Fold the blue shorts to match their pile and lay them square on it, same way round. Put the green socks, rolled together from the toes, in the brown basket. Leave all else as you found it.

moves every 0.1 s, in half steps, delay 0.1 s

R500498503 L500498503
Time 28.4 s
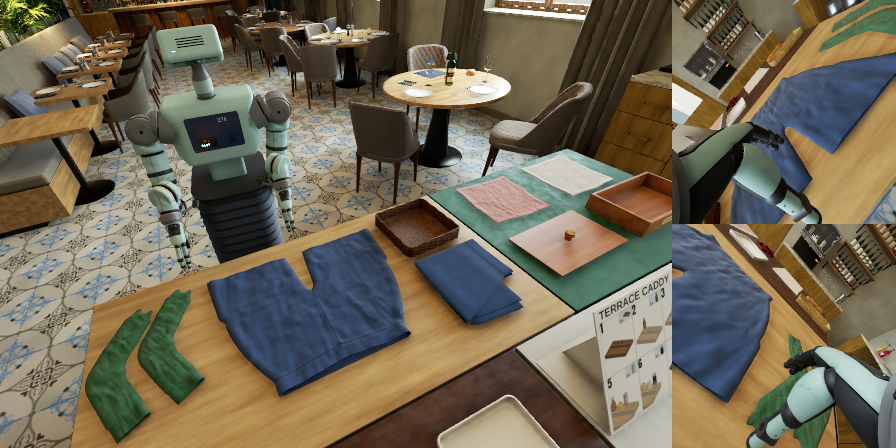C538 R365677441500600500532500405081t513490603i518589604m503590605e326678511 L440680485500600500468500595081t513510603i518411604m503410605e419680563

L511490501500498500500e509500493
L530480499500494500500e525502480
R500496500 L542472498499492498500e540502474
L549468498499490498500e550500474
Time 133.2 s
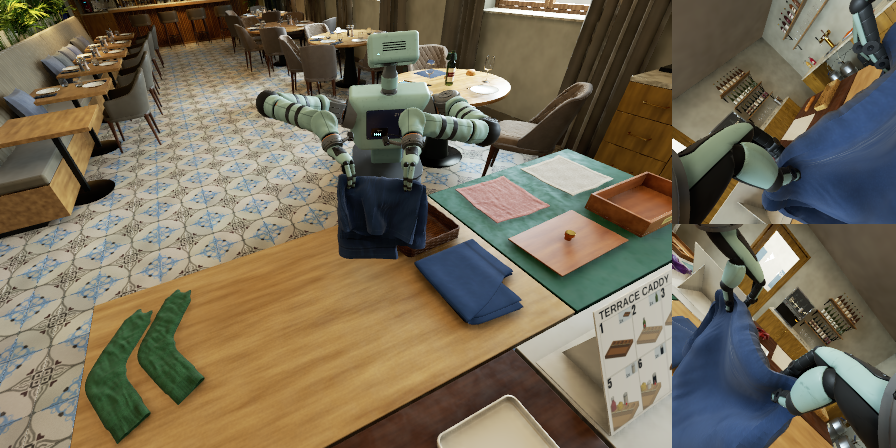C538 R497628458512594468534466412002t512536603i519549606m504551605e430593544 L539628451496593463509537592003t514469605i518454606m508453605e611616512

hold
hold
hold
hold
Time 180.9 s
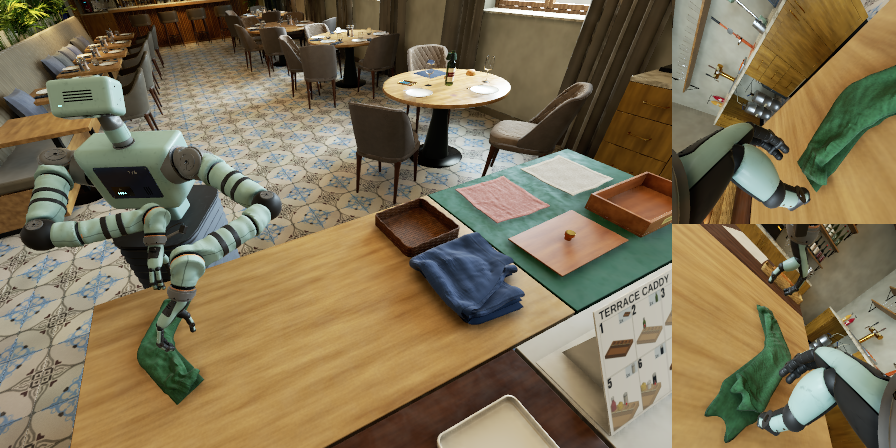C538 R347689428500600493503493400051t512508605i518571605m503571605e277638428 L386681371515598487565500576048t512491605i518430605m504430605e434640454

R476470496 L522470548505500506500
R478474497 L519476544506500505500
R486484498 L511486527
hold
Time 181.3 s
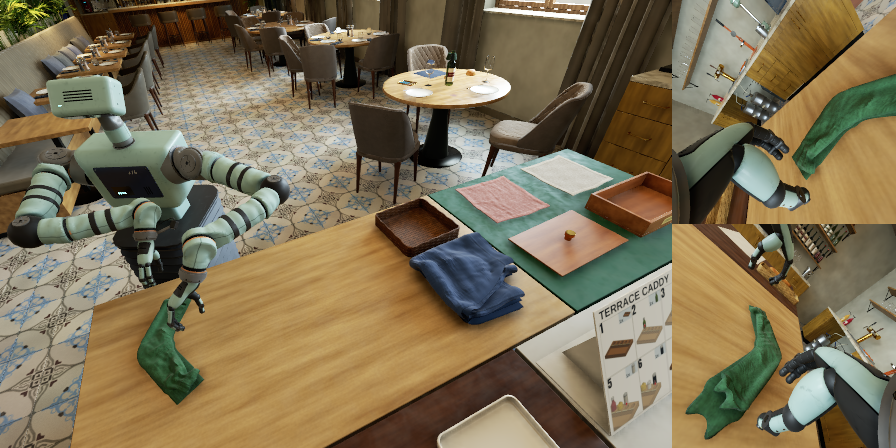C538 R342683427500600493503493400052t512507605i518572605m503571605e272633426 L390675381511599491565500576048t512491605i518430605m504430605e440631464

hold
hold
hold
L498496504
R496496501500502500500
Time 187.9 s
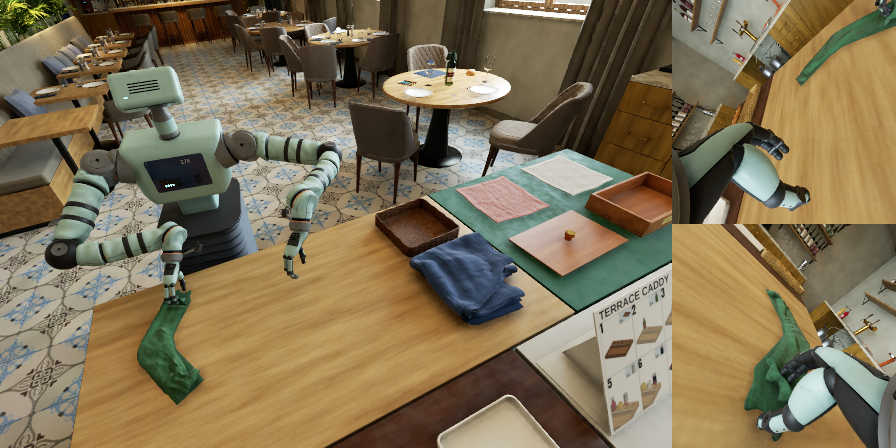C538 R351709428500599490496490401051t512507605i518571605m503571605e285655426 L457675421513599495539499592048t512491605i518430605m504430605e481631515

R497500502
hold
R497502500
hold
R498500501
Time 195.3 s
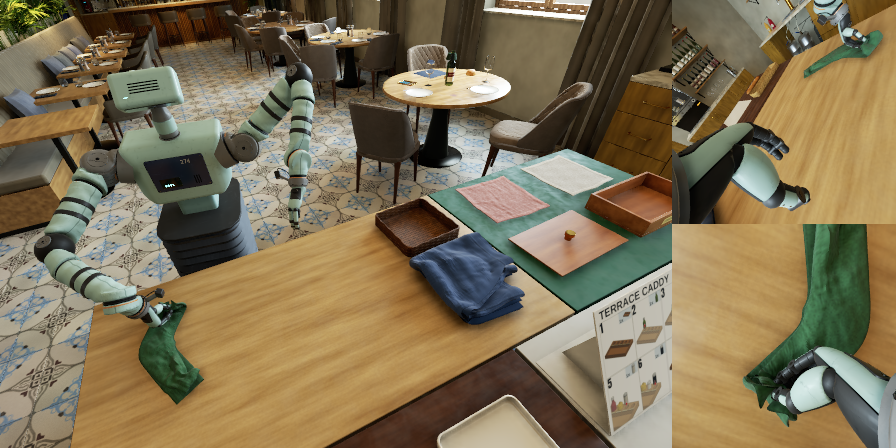C538 R350705411504550586498587450000t513537603i519547605m505548605e285647422 L452668469500600500504500600048t512491605i518430605m504430605e459573544

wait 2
L500498503
hold
L500498503
hold
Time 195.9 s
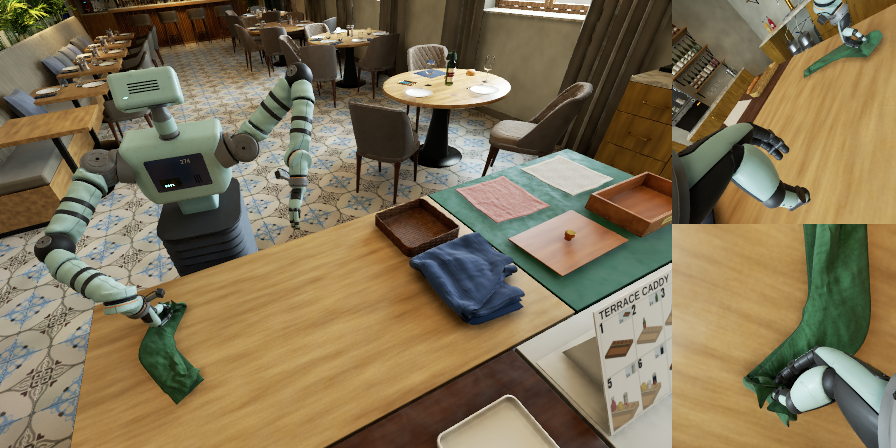C538 R350705411503550586498586450000t513537603i519547605m505548605e285647422 L452668469500600500504500600048t512491605i518430605m504430605e459573544

hold
hold
R498498497
R497498492503500500500
R497498490
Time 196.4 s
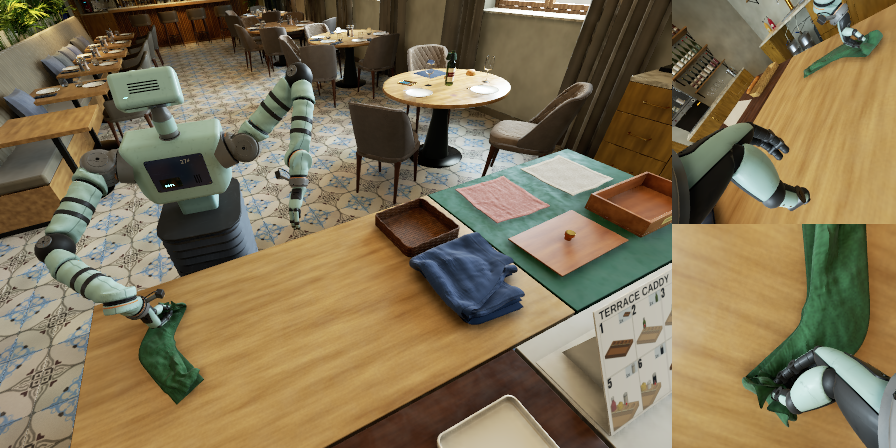C538 R350705410503549587498587451000t513537603i519547605m505548605e286647422 L452668469500600500504500600048t512491605i518430605m504430605e459573544

R499498488503500500500
R499500488
R497500487502500499500
R497498490502500499500
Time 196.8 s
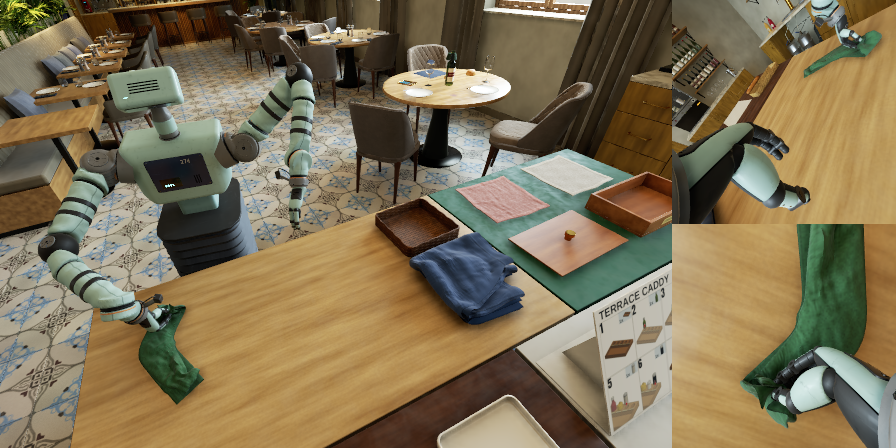C538 R350705407503548588498588452000t513537603i519547605m505548605e289647422 L452668469500600500504500600048t512491605i518430605m504430605e459573544

R497498490t505530481i497476487
R498494491486500501500t503522488i497482491m499492496
R498490494470500501500t501506497i498493497m498497499
R495490494464500500500t500488502i499507500m499506501
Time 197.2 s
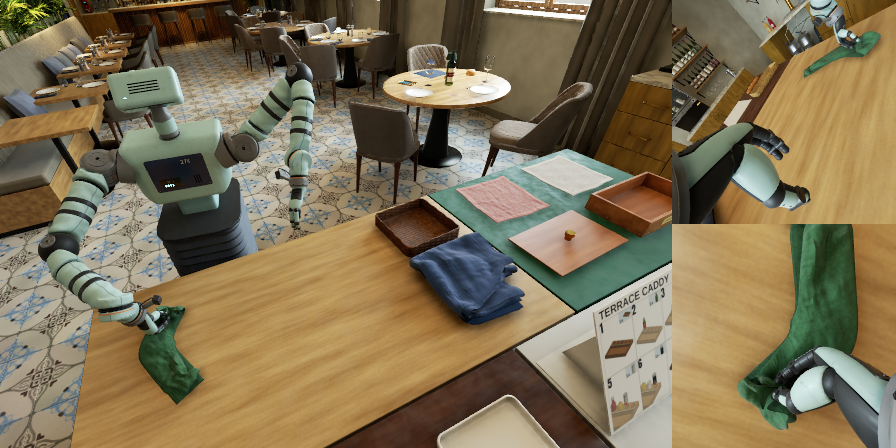C538 R350705405503557582497582443000t512537603i519547605m504549605e287646422 L452668469500600500504500600048t512491605i518430605m504430605e459573544

R498490494463500501500t500491502i498502500m499501501
R498492494464500503500t501486502i499508500m500507501
R498494494466500501500t500494501i500502500m500502500
R498494494463500501500t500493500i500507500m500506500
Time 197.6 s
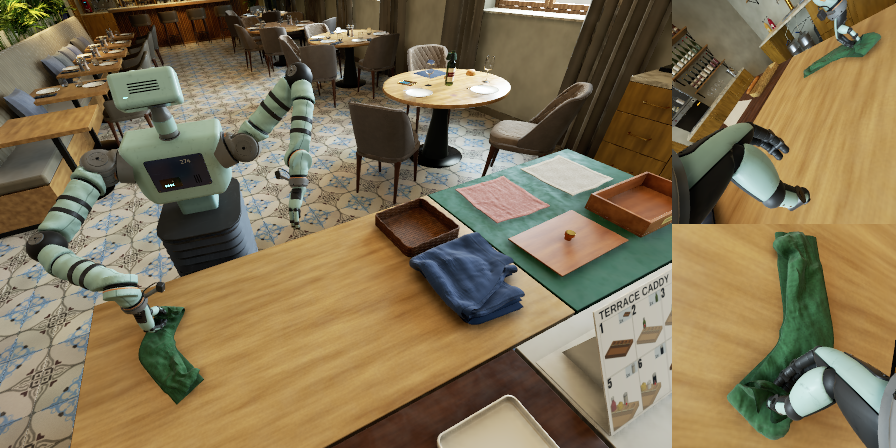C538 R350704403502575566496566425015t513525605i517553605m503553606e282644422 L452668469500600500504500600048t512491605i518430605m504430605e459573544

R498496497463500501500t500499500i500501500m500501500
R498496497467500500500t500495500i500506500m500506500
R499496496474500500500t500499500i500501500m500501500
R498496494480500500500t500494500i500506500m500506500
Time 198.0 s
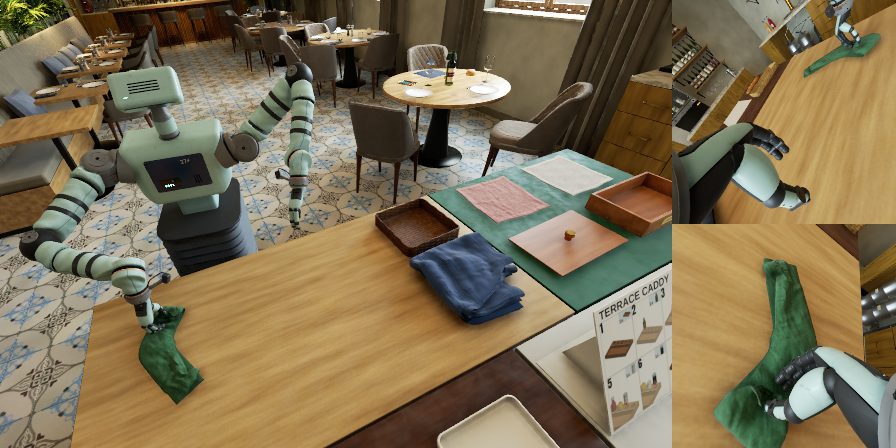C538 R350704400502590543496543410025t512521605i518558605m503558606e278643422 L452668469500600500504500600048t512491605i518430605m504430605e459573544

R498498494486500501500t500499500i500501500m500501500
R498498494490500500500t500494500i500506500m500506500
R498496494490500500500t500499500i500501500m500501500
R498488497488500501500t500494500i500506500m500506500
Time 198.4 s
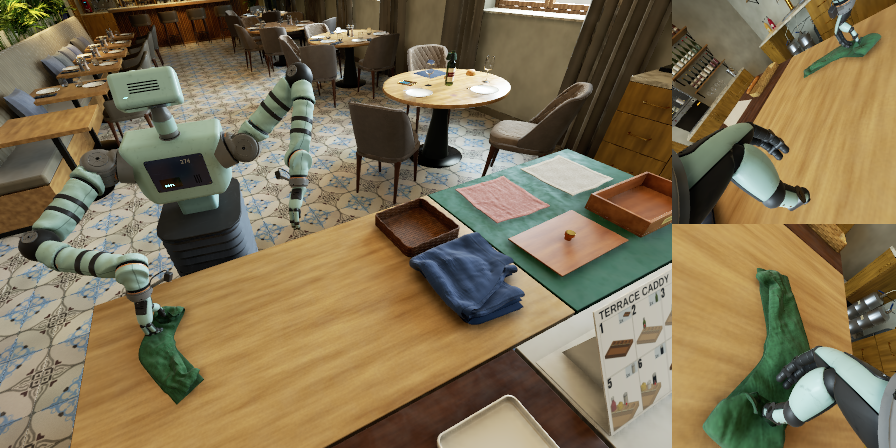C538 R350704398502594534496534406034t512517605i518563605m503563606e277643422 L452668469500600500504500600048t512491605i518430605m504430605e459573544

R498478501487500500500t500499500i500501500m500501500
R498472501484500499500t500494500i500506500m500506500
R498468501481500502500t500498500i500501500m500501500
R498468501481500502500t500494500i500505500m500505500
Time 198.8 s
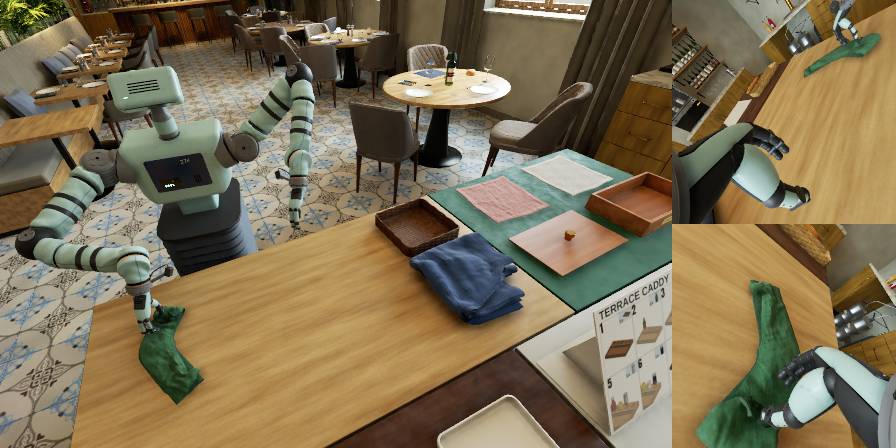C538 R350699398501597522496522403042t512513605i518567605m503567606e277640421 L452668469500600500504500600048t512491605i518430605m504430605e459573544

R497470500483500501500t501498500i500501500m500501500
R498472501483500501500t501496500i500504500m500504500
R498474501486500501500
R498484501493500501500
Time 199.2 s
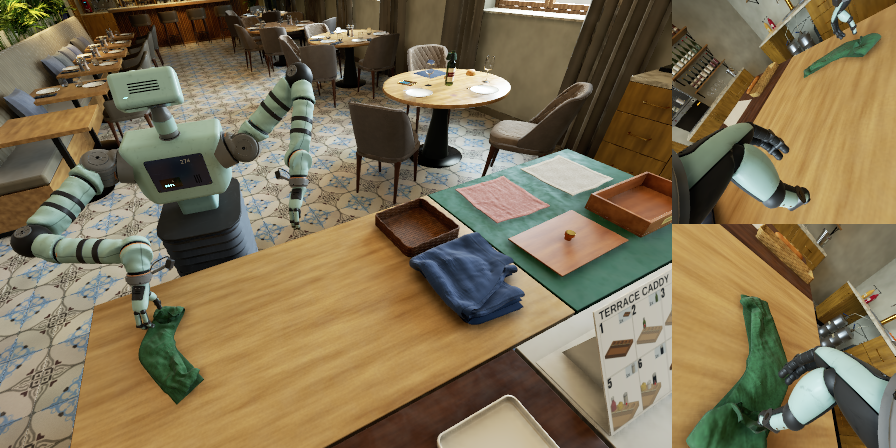C538 R350694397500599511496511401048t513509605i518570606m503570606e276638421 L452668469500600500504500600048t512491605i518430605m504430605e459573544

hold
hold
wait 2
R497496515492500499500t500502500i500499500m500499500
R496498531484500499500t500508499i500495500m500497499e498514504
